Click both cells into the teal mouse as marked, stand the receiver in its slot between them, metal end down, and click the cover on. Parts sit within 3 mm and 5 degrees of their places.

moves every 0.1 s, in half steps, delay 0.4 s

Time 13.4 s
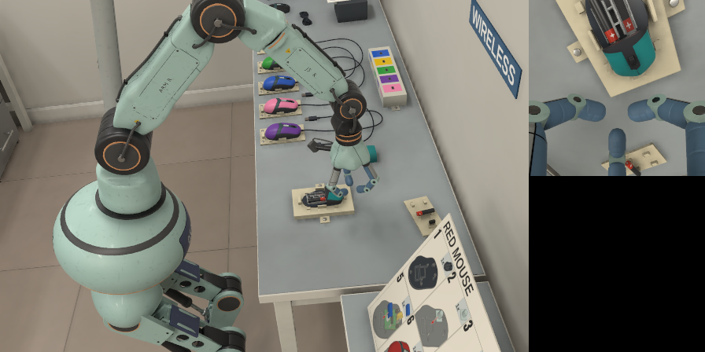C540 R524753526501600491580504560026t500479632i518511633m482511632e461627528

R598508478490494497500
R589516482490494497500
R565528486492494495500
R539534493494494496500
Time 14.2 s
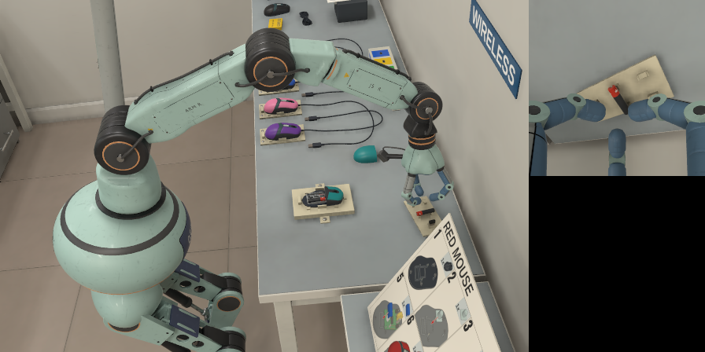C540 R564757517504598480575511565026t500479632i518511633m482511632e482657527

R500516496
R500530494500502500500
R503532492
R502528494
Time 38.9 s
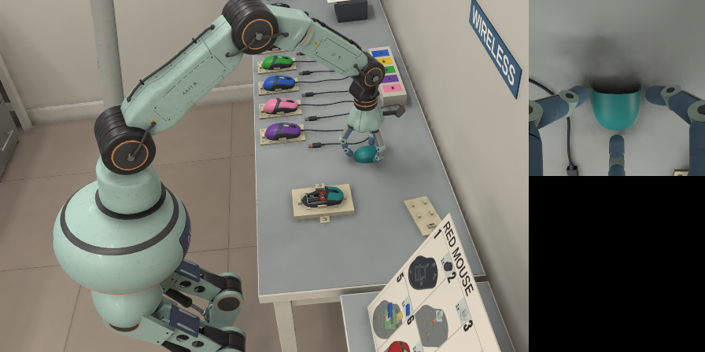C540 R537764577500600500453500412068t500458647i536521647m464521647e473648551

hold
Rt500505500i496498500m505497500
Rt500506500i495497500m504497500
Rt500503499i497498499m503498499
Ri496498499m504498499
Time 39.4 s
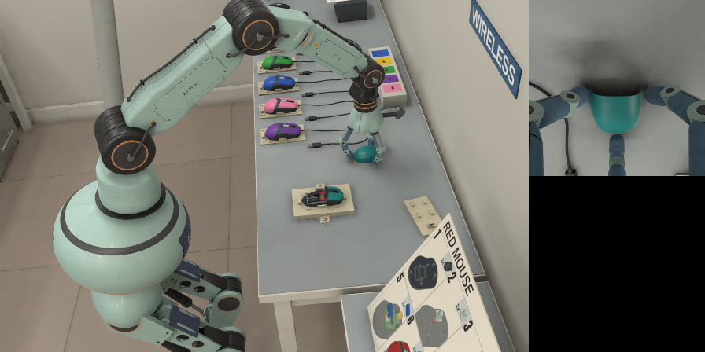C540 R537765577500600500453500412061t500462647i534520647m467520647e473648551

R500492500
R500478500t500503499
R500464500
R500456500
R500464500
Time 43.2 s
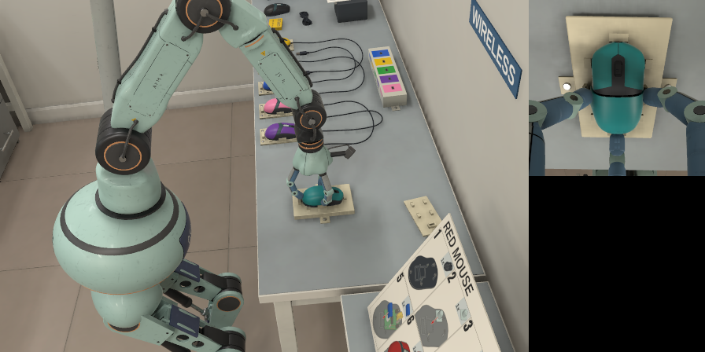C540 R500759535500600500454500411059t500463646i533519647m468519647e455622530

Rt500501500i499500500m500500501
Rt500498500i502501500m498501500
Rt500496500i504502500m496502500
Rt500496500
Ri502501500
hold
Rt500499500
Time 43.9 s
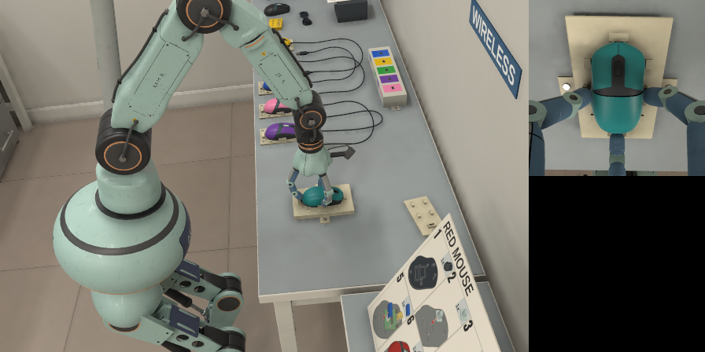C540 R500759535500600500454500411063t500461647i535520647m466520647e455622530

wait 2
R500488500t500512500i489494500m511493500
R500474500
R500468500t500512500i489493499m512493499
R502470498t500512500i489493499m512493499
R502480498t500512500i489494500m512494500
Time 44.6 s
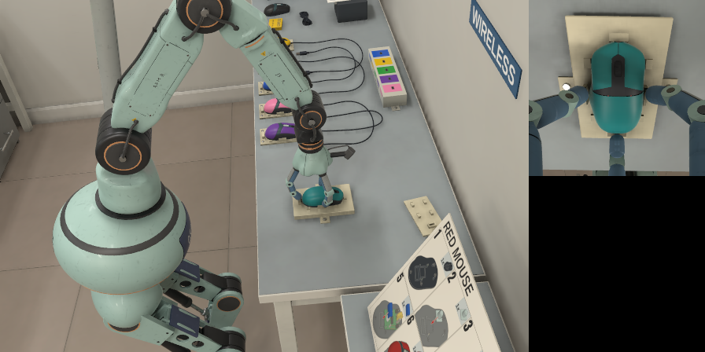C540 R499759535500600500454500411067t500459647i536521647m464521647e454621530

R502490500t500508500i493496500m504498500
Rt500508497i490494496m510494495
R502502500t500503500i496498500m503498500
R500504498t500508497i490494495m511493495
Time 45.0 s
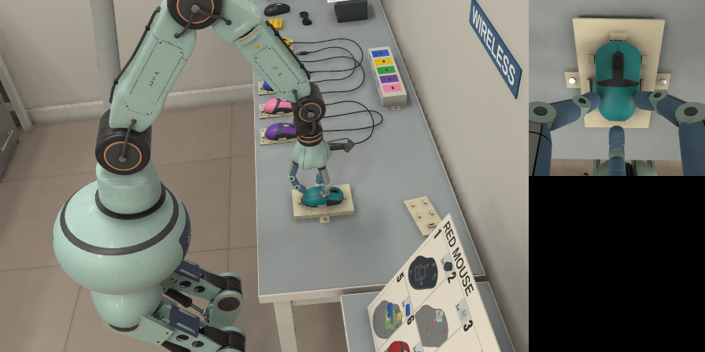C540 R500753535500600500454500411032t500476647i522512646m479512647e450618529

R500506500t500517491i480488487m521488487
R500510500t500503499i496498498m504498498
R500512500t500493504i508505505m492505505
R500516500
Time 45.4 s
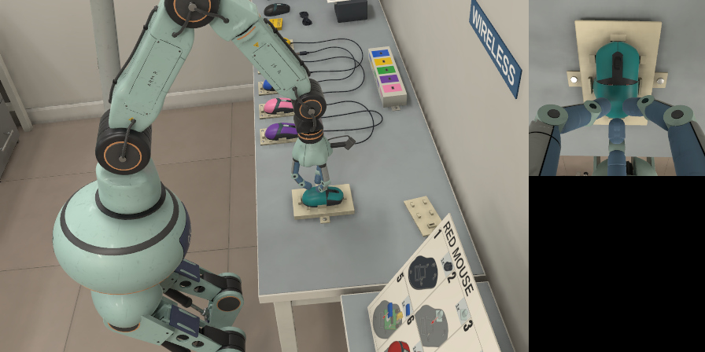C540 R500752535500600500454500411014t500485646i513507645m487507645e450618529

R500520500t500495502m494504503
R500526500
R500532500t500495503i505503503
R500532500t500494504m498502502
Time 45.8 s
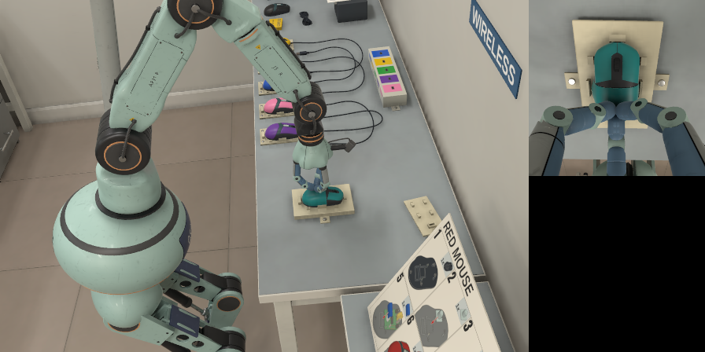C540 R500754535500600500454500411008t500488645i510506644m490505645e452619529

Rt500498502i501500502m502499500
R500532498t500503499i495496498m508495496
Rt500507497i489493495m514492493
R500528498i490494495m513492493
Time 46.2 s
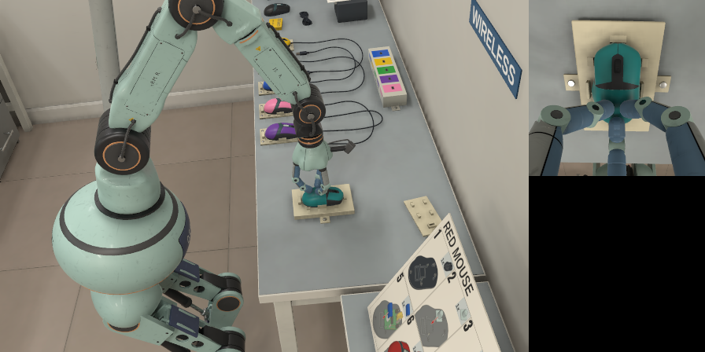C540 R500755535501600500454501411010t500488644i511507644m488507645e452620530

R498508498t500498500i501501499m505496497
R498482496t500483504i518510505m487506503
R496446496t500476504i526515506m476513504
R494416500t500478503i523513505m477513504
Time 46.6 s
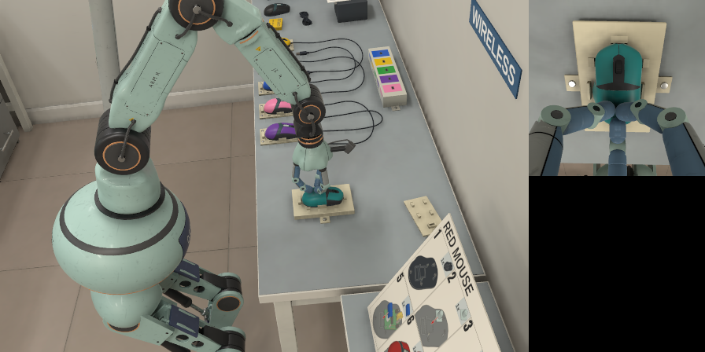C540 R500755535501600501454501411002t500490643i504503641m490507643e452620530

R486408499
R482412499i506504500
R480426499
R480444499500498502500
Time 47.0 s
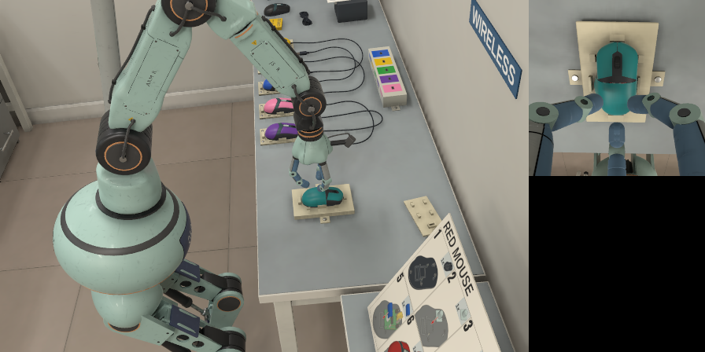C540 R500748535500600500454500411039t500471646i523513646m477513646e448617529

R488470499
hold
hold
hold
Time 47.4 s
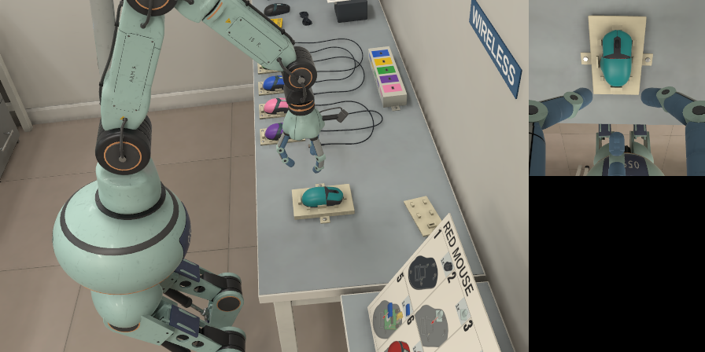C540 R496730535501600500454500411058t500463647i532519647m468519647e433609527

hold
hold
hold
hold
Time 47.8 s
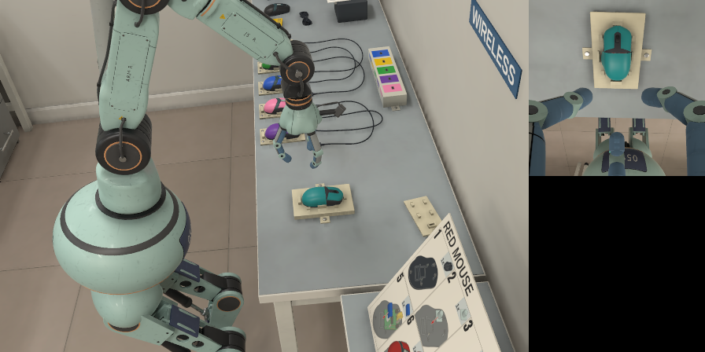C540 R495728534500600500455500411059t500463647i532519647m467519647e430608527

hold
hold
hold
hold
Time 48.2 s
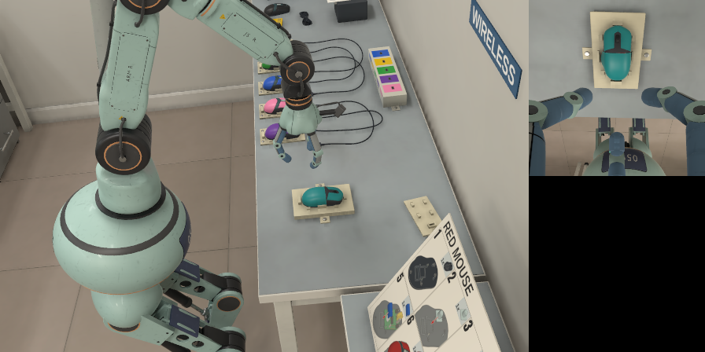C540 R495728534500600500455500411059t500463647i532519647m467519647e430608527

hold
hold
hold
hold
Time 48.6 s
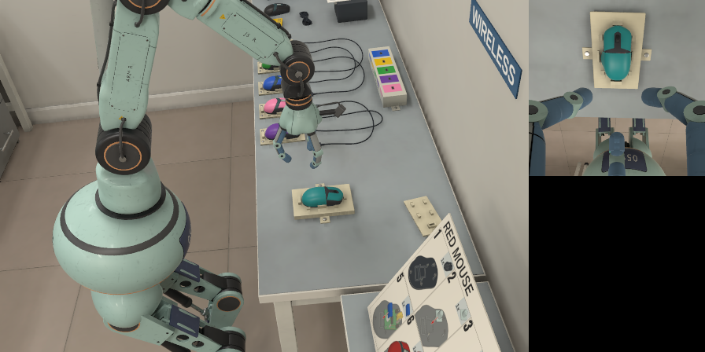C540 R495728534500600500455500411059t500463647i532519647m467519647e430608527

done
